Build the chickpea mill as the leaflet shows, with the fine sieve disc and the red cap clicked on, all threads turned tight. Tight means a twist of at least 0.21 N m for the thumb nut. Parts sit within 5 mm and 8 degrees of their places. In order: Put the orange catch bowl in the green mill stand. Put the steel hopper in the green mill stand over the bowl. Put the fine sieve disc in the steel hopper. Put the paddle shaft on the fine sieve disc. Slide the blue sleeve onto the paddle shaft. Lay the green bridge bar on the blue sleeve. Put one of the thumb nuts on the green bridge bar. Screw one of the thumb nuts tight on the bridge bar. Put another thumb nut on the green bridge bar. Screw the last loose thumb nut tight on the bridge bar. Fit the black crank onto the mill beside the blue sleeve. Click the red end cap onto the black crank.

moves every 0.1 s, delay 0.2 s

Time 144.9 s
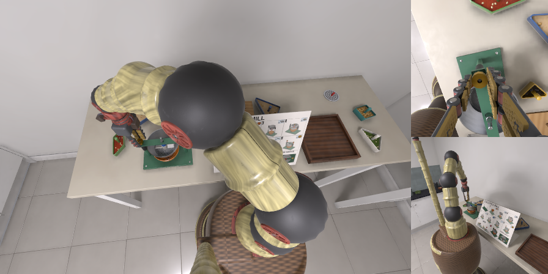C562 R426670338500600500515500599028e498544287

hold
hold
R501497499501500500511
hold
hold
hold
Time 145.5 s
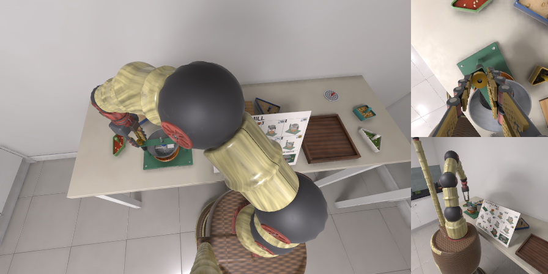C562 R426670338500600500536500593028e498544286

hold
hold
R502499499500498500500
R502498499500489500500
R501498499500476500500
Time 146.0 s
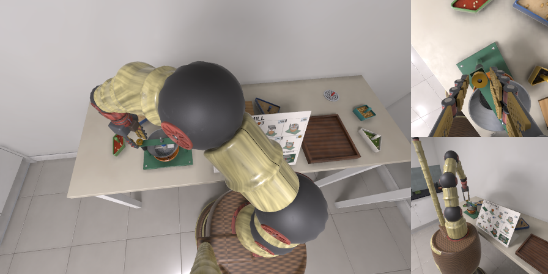C562 R426670338500600501536499593039e498544286

R501498499500462500500
R501499499500451500500
R501498499500445500500
R502498499500444500500
R502498499500445500500
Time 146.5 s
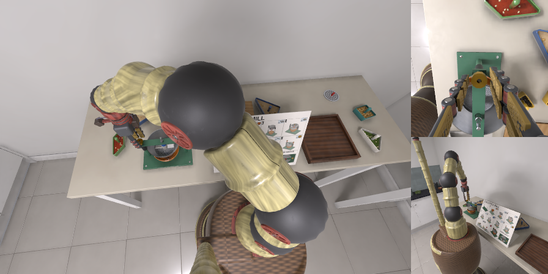C562 R426670338500600501473499596039e498544286

R501498499500445500500
R501498499500444500500
R501498499500444500500
R501498499500445499500
R501498499500445499500
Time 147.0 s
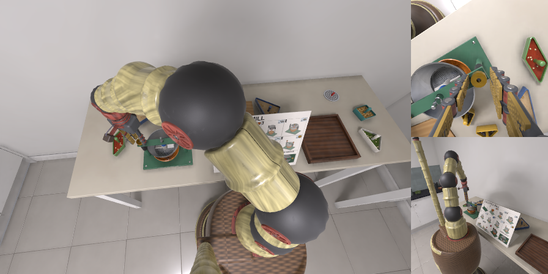C562 R426670338500600501403499526039e498544286

R501499499500444500500
R502499499500444500500
R502498499500444500500
R501498499500445500500
R501498499500445500500
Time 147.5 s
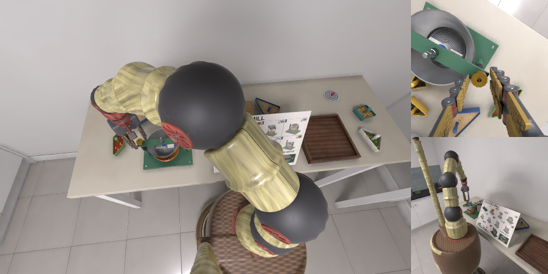C562 R426670338500600501422501438039e498544286

R501498499500444500500
R501498499500444500500
R501498499500445500500
R501498499500445500500
R501498499501444500500
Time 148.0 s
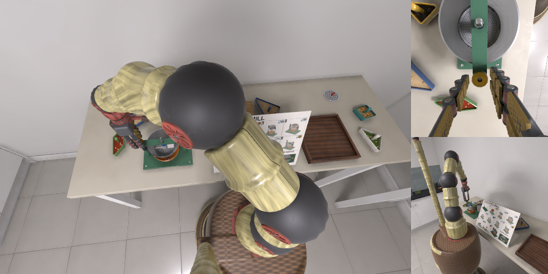C562 R426670338500600501514501401039e498544286

R501498499501444500500
R501498498500444499500
R501498499500445499500
R501499499500445500500
R502498499500444500500
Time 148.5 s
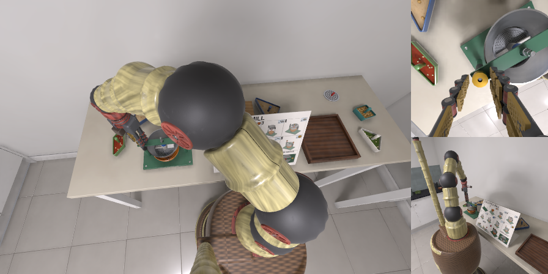C562 R425670338500600501592500461039e498544286

R502498499500446500500
R501498499500456500500
R501499499500468500500
R501499499500483500500
hold
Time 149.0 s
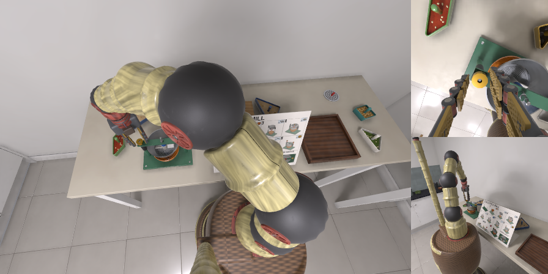C562 R426670338500600501584499554039e498544286

hold
hold
R501498499500500500461
Re495499503
hold
hold
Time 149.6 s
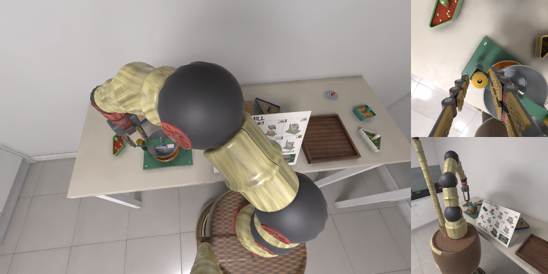C562 R425670338500600501575499566039e498544286

hold
hold
hold
hold
hold
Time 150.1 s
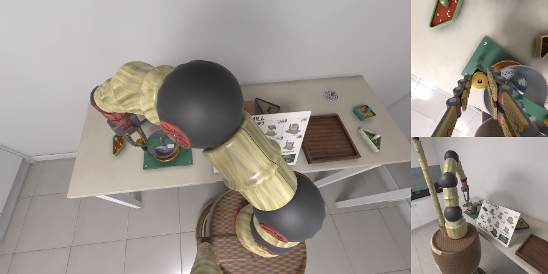C562 R426670338500600501575499566028e498544286

hold
R502498499500506500500
R502498499500517500500
R501498499500531501500
R501498498500545501500
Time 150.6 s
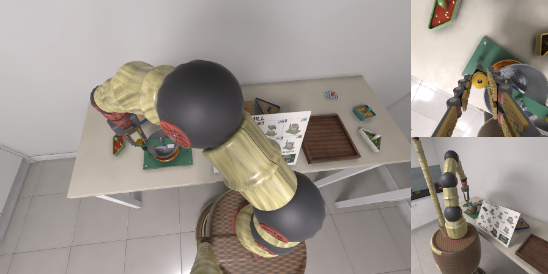C562 R426670338500600501579499561028e498544286

R501498498500553500500
R501498498500555500500
R501498498500556501500
R501498498500556501500
R500498498500555501500
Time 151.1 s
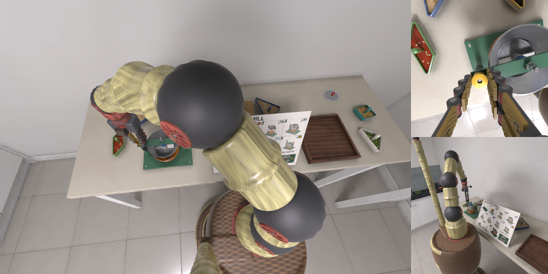C562 R426670338500600501597500477028e498544286

R500498498500555501500
R500498498501556501500
R499498498501556501500
R499498499500556501500
R499498499500556501500
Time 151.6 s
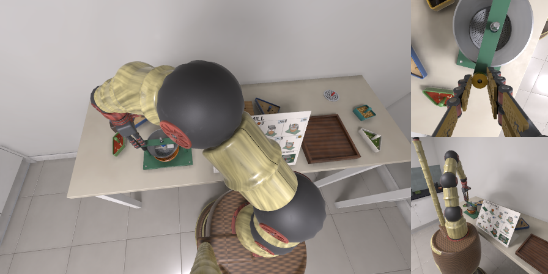C562 R426670338501600501530501405028e498544286

R499498499501556501500
R499498499501555501500
R499498499501555501500
R499498500501556501500
R499498500501556501500
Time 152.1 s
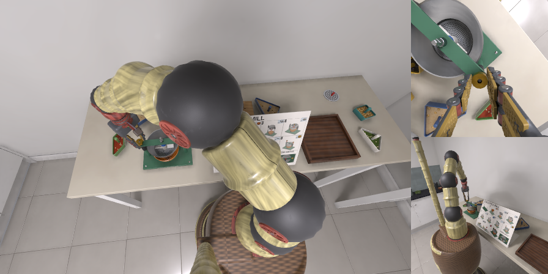C562 R426670338501600500434501425028e497544287

R499498500501556501500
R500498500501556501500
R500497500501556501500
R500497500501555500500
R500497500501555500500
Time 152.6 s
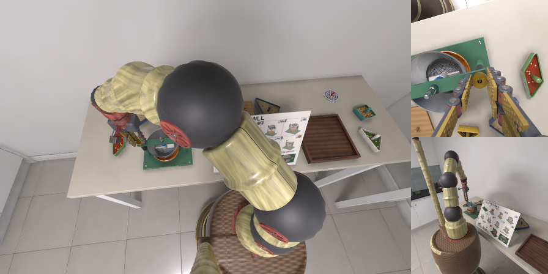C562 R426670338500600500402500520028e498544287

R500497500501556501500
R501497500501556501500
R501497500501556501500
R501497500501556500500
R501497500501549500500
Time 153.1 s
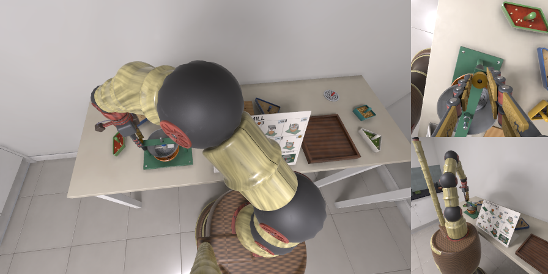C562 R426670338500600500467500594028e498544287

R501497500501538500500
R502497499501525500500
hold
hold
R502497499501500500500
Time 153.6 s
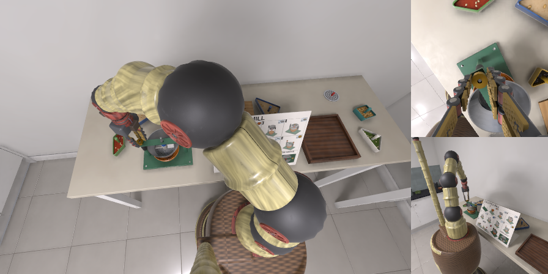C562 R426670338500600500535500593028e498544287

hold
hold
R501497499501500499511
hold
hold
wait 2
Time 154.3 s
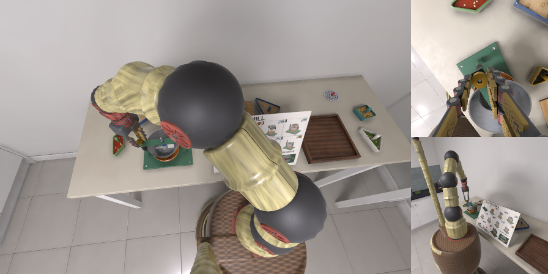C562 R426670338500600500536500593028e498544286

hold
R501499499500494500500
R502499499500483500500
R502498499500469500500
R501498499500455500500
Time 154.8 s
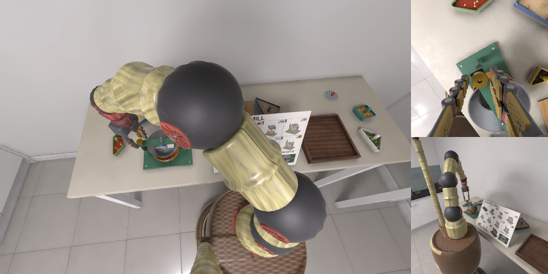C562 R425670338500600501533499594039e498544286

R501498499500447500500
R501498499500445500500
R501498499500444500500
R502498499500444500500
R502498499500445500500
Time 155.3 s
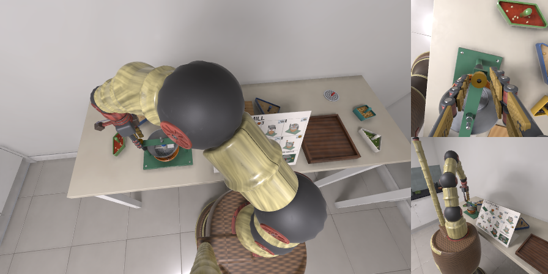C562 R426670338500600501454499589039e498544286

R501498499500445500500
R501498499500444499500
R501499499500444499500
R501499499500445500500
R501498499500445500500
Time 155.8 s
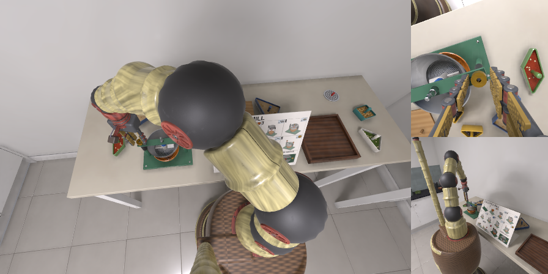C562 R426670338500600501401499516039e498544286

R502497499500444500500
R501498499500444500500
R501499499500445499500
R501498499500445499500
R501498499500444500500
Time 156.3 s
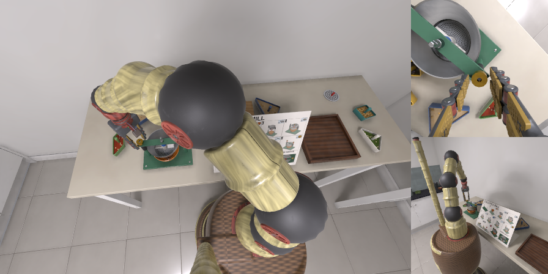C562 R426670338500600501445500417039e498544286

R501498499500444500500
R502498499500444500500
R501498499500445500500
R501498499500445500500
R501498499500444500500
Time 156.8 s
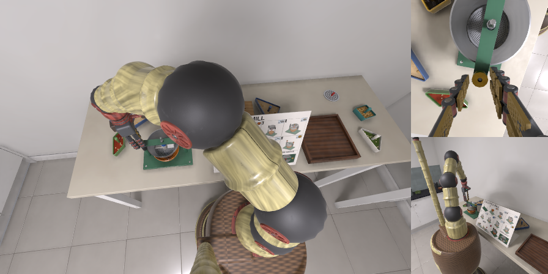C562 R426670338500600501544501410039e498544286

R501498499500444500500
R501498499500445500500
R501498499500445500500
R501498498500444500500
R502499498500450500500
